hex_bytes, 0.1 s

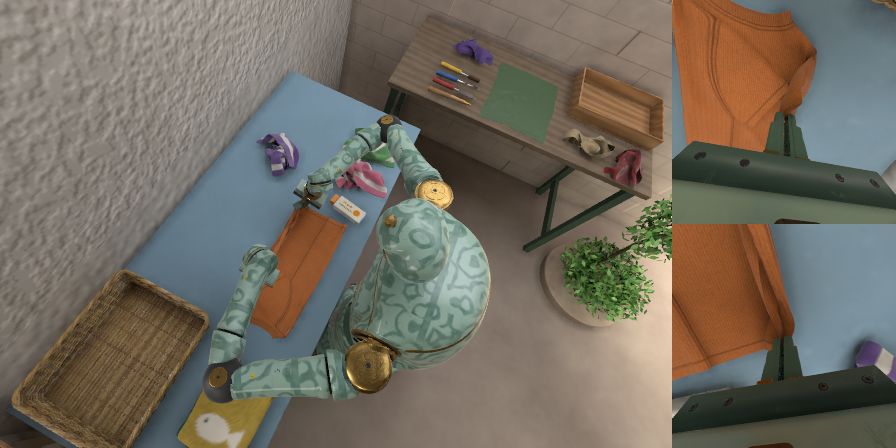R 7 1103 603, -24 96 11, -87 -27 42, 3. L -124 1050 292, -11 99 5, -90 -12 42, 4. Base. Camera 1148, 11 90 43, 99 -12 0

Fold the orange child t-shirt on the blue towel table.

7FD7E18007E07F47FAFFF8007A58147F2808802F34800800800
